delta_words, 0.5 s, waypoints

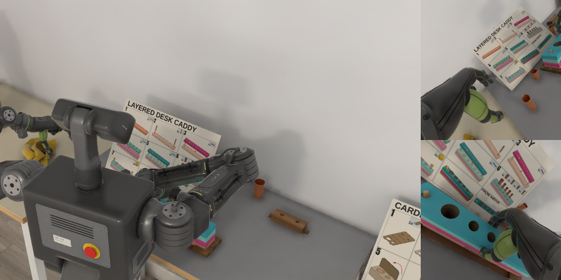R -94 1219 1370, 4 100 5, 54 -6 84, 55, tips 15 11 125, 24 81 125, 6 81 126, -10 43 56, -22 42 51. L -479 1118 1577, 32 94 16, -78 35 -52, 70, tips 15 -5 124, 24 -89 125, 6 -90 125, -10 -40 66, -21 -39 59. Base. Camera 1300, 3 57 82, 100 -4 0

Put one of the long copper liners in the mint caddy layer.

R right 1 up 22 tipaway 0 open 23t500488500i500512500m500513500r500498507l500498506 L right 0 tipaway 0 open 1t500501500i500500500m500500500r500499500l501501501 B500500500
